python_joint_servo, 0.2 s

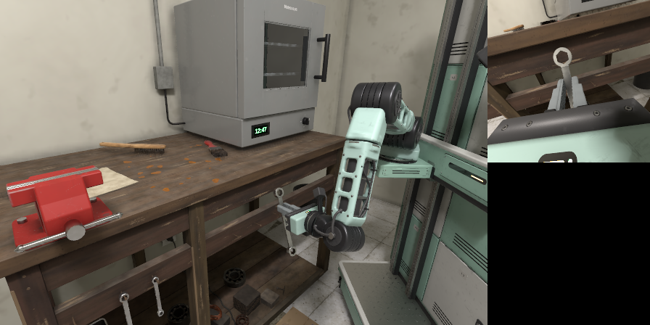R joints -51 64 3 94 -71 93 -22, 656 116 680, 55 -82 -13, -83 -56 4, 14. Torso joints 453. Camera 748 852 1090, 4 -94 -33, -100 -4 0
arm.servo_j([-0.887, 1.112, 0.061, 1.641, -1.246, 1.621, -0.389])
arm.gripper.move(0.014)
torso.move(0.453)

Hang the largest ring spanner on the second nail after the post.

arm.servo_j([-0.929, 1.305, 0.003, 1.569, -1.329, 1.642, -0.279])
arm.gripper.move(0.000)
